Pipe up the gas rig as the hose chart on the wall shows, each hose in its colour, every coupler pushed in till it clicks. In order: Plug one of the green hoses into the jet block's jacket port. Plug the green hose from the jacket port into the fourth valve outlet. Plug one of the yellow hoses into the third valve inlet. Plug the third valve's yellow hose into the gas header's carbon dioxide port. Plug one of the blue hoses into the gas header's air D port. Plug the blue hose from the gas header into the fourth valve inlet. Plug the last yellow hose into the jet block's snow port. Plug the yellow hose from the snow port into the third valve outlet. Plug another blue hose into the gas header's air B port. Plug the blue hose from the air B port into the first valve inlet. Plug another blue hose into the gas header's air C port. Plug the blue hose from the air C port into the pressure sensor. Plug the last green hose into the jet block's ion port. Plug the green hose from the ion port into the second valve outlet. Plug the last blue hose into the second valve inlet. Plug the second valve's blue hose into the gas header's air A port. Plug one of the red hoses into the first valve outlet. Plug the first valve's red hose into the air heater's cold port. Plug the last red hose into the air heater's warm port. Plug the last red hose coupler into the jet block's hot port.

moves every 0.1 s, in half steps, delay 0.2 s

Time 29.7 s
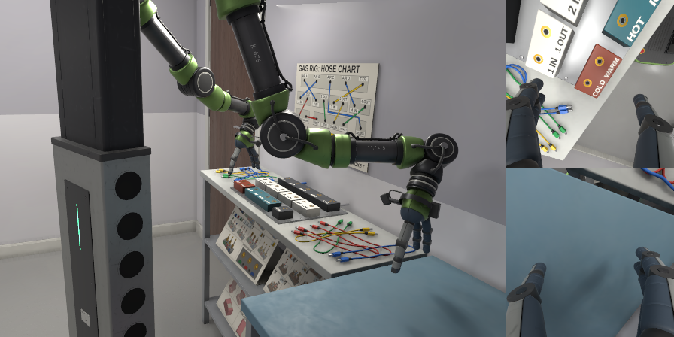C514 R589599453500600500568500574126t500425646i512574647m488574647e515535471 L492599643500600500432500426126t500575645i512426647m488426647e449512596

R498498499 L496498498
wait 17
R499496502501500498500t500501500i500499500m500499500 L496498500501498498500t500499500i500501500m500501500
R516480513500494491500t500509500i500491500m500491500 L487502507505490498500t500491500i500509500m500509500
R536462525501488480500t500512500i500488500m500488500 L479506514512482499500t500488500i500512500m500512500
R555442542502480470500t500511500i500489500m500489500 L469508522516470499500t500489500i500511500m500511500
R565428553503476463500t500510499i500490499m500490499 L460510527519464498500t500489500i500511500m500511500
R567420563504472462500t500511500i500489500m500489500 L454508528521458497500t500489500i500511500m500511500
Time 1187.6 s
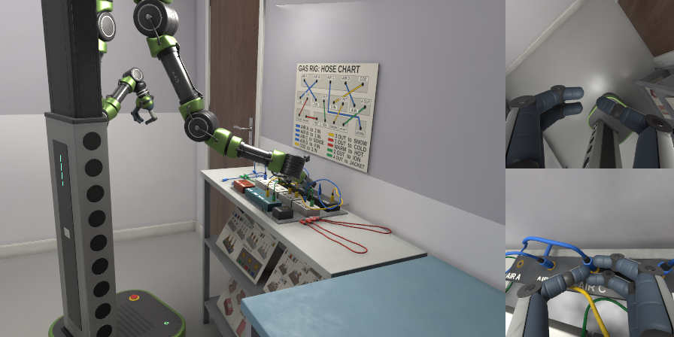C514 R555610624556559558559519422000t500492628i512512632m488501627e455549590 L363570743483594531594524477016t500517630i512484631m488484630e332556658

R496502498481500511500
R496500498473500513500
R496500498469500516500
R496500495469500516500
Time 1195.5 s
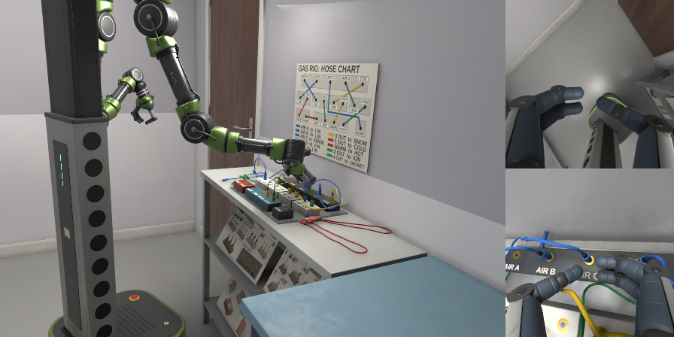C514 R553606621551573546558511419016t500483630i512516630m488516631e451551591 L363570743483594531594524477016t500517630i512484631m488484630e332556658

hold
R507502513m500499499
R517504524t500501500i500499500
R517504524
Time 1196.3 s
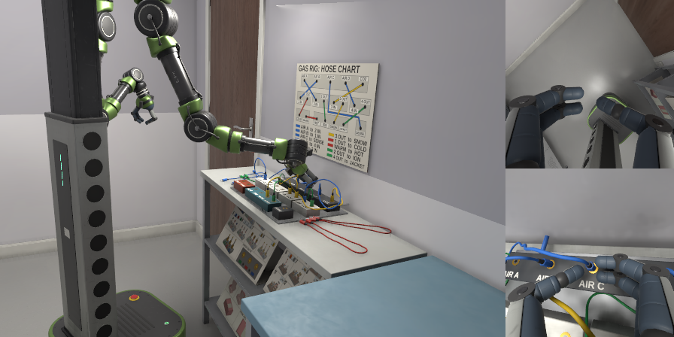C514 R556607624550573546558511419014t500484630i512515630m488515630e454550592 L363570743483594531594524477016t500517630i512484631m488484630e332556658

hold
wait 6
Rt500505500i500495500m500495500
hold
Rt500505500i500495500
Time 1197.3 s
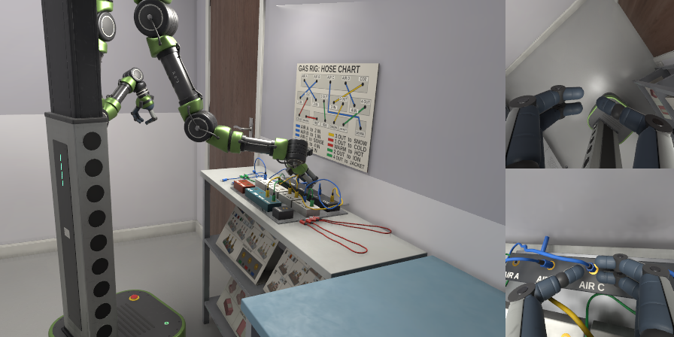C514 R556607624551573546558511419014t500484630i512515630m488515630e454550592 L363570743483594531594524477016t500517630i512484631m488484630e332556658

Rt500505500i500495500m500495500
Rt500505500i500495500m500495500
Rt500505500i500495500
Rt500500499i500500499m500495500
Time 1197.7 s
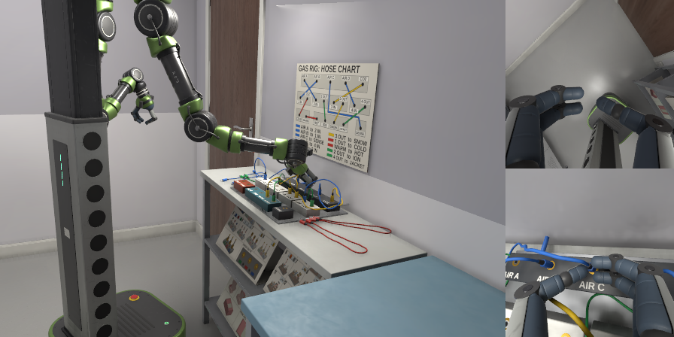C514 R556607624550573546558511419003t500489630i512510631m488510630e454550592 L363570743483594531594524477016t500517630i512484631m488484630e332556658

Rt500499499i500500499m500495500
Rm500495500
R500498500t500501500m500498500
R500500500t500508495i500494497m500496497
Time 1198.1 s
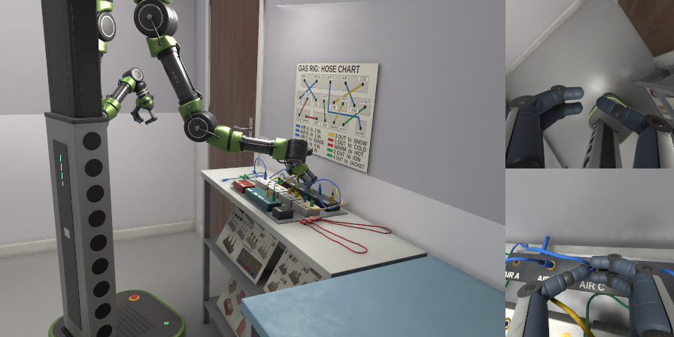C514 R556607624550573546558511419000t500491630i512509631m488505631e454550592 L363570743483594531594524477016t500517630i512484631m488484630e332556658

R500504500t500515490i500489494m500492494
R498508499t500511492i500491495m500494495
R499512497t500511493i500490495
Rt500511493m500496497
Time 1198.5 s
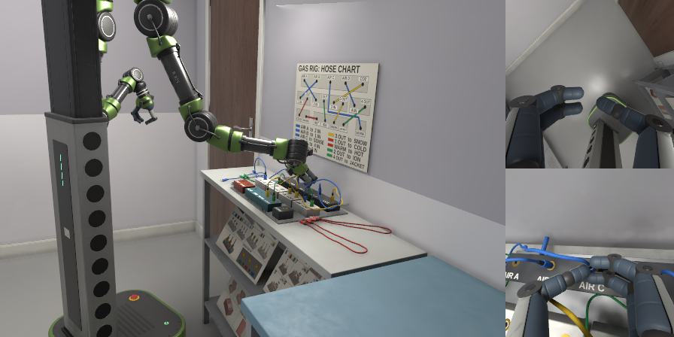C514 R556607625551573546558511419000t500493628i512508630m488500628e454549592 L363570743483594531594524477016t500517630i512484631m488484630e332556658

R500512496m500495497
Rt500512492i500489494
hold
Rt500513491m500495496
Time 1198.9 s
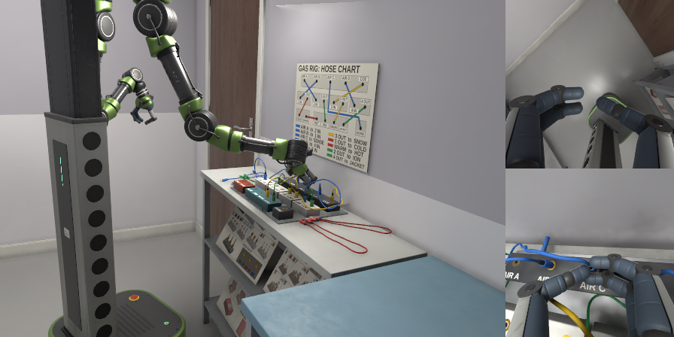C514 R556607625551573546558511419000t500493628i512508630m488500628e455549592 L362570743484594530594524477016t500517630i512484631m488484630e332556658

Ri500488494m500494496
hold
R503514495t500514490i500487493
R503518495
R502518492t500515490m500493496
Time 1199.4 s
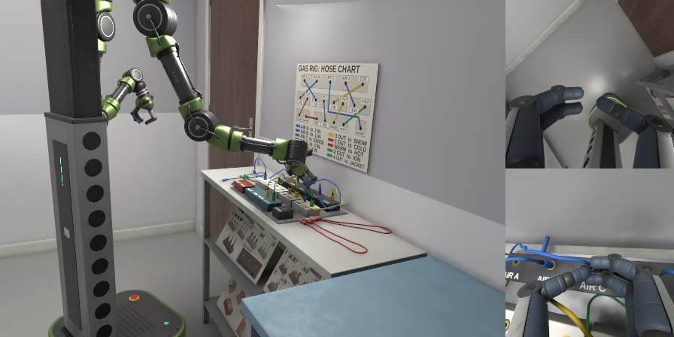C514 R556607625551573547558511419000t500493628i512508630m488499628e455549592 L362570743484594530594524477016t500517630i512484631m488484630e332556658

R498518490
Rt500516489i500486492m500493495
R501516494
hold
